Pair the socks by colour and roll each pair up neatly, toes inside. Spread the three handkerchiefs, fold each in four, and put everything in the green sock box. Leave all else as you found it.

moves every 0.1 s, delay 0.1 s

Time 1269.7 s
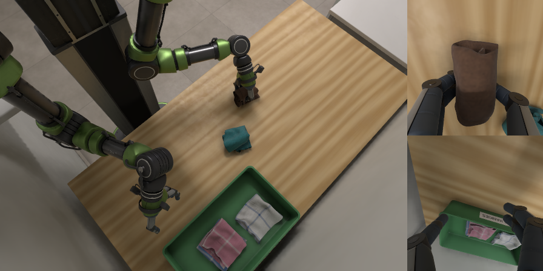C571 R473710258516596478542514590100t500442646i512558646m488558646e397684321 L547738380507599488551487415020t500519646i512482646m488482647e451678379

hold
L499500500i500501500
hold
L499500500499500500500
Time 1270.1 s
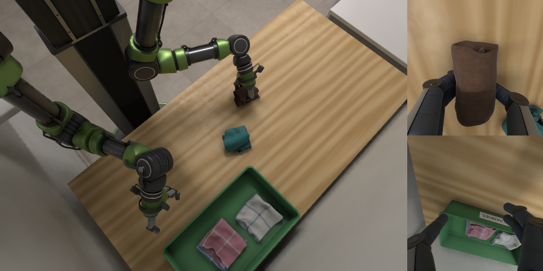C571 R473710258516596478542514590100t500442646i512558646m488558646e397684321 L547738380508599488551486415020t500519646i512481647m488482647e451677379

hold
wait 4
L500501500
hold
hold
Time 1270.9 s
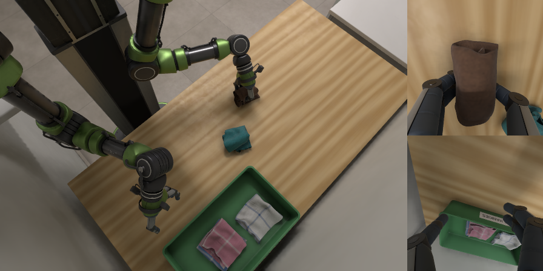C571 R473710258516596478542514590100t500442646i512558646m488558646e397684321 L547738380508599487551485415020t500519646i512481647m488482647e451677378

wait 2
L500496500499500499500
L499491500
L499485500
L499480500
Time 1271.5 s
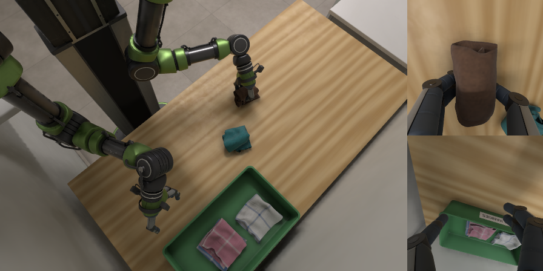C571 R473710258516596478542514590100t500442646i512558646m488558646e397684321 L547737380508599486551484415021t500519646i512481647m488482647e451677378

L500477500499501499500
L500475499
L500475498499502499500
L501475497499502499500
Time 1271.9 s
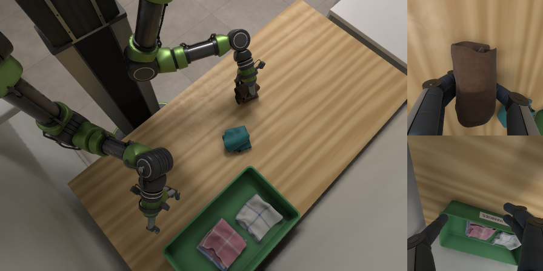C571 R473710258516596478542514590100t500442646i512558646m488558646e397684321 L547730380509599485550483415021t500519646i512481647m488482647e450677378

L501476495498504499500
L502477493498505499500
L503478490498505499500
L503478487499505499500
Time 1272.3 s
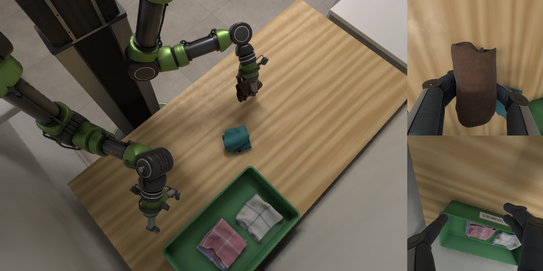C571 R473710258516596478542514590100t500442646i512558646m488558646e397684321 L547721377509598483546481413020t500519646i512481647m488482647e452678379

L503479486499505500500
L503481486499505500500
L504485488498504500500
L503488490499503499500
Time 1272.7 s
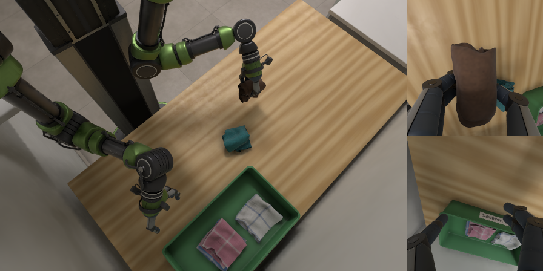C571 R473710258516596478542514590100t500442646i512558646m488558646e397684321 L548715373509598482541480411020t500519646i512481647m488482647e453679382

L501493493
hold
L500499500499500500500
hold
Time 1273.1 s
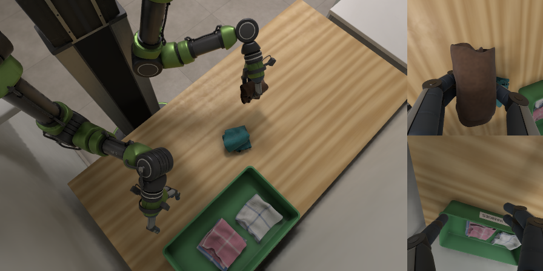C571 R473710258516596478542514590100t500442646i512558646m488558646e397684321 L549712370509598481539479410020t500519646i512481647m488482647e454679383

L500499501
hold
hold
L501498496500503500500
L502495490501505500500
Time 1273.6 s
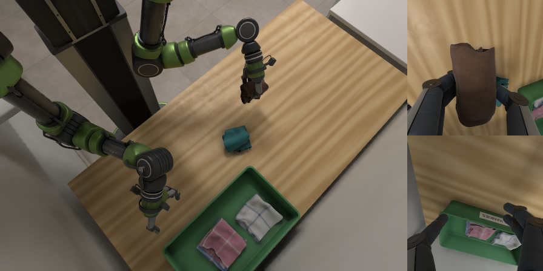C571 R473710258516596478542514590100t500442646i512558646m488558646e397684321 L549712370509598480539479410020t500519646i512481647m488482647e455679383

L505492482501508500500
L507490477501510500500
L508489472500512500500
L508489469500514500500
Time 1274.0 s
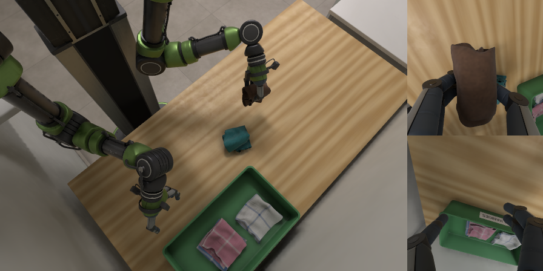C571 R473710258516596478542514590100t500442646i512558646m488558646e397684321 L551710365507598481532480407020t500519646i512481647m488482647e458680386

L507490468500514501500
L505491467501514501500
L504493467501514500500
L502494467500514500500
